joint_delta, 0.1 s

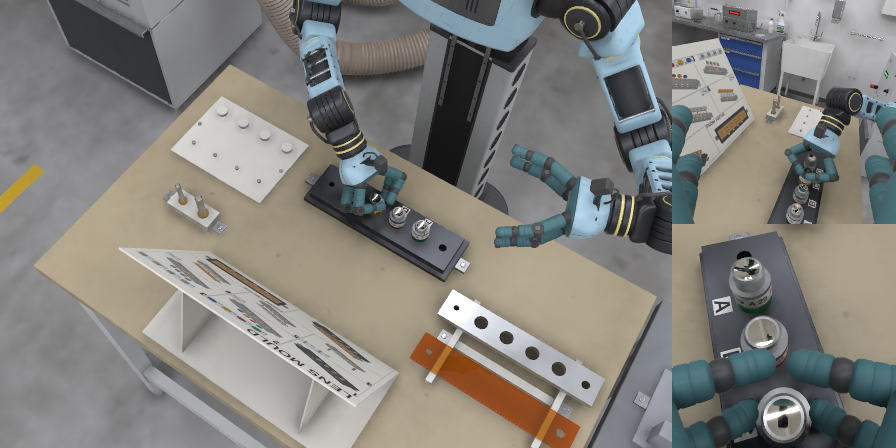R joints 12 10 -41 106 40 -70 56, 401 89 52, 15 68 -71, 98 -21 0, 5, tips 19 -12 106, 19 9 104, -19 20 109, -19 -21 109. L joints -4 36 36 111 -60 91 -137, 406 297 319, 35 -93 -13, -92 -36 14, 112, tips 19 66 131, 19 -66 131, -19 -66 131, -19 66 131. Torso joints 777. Base. Camera 992 407 1201, -39 -29 -87, -60 80 1

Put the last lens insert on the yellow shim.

R499500500499500502499513t500492503i500510504m500498499r500502499 B500500500
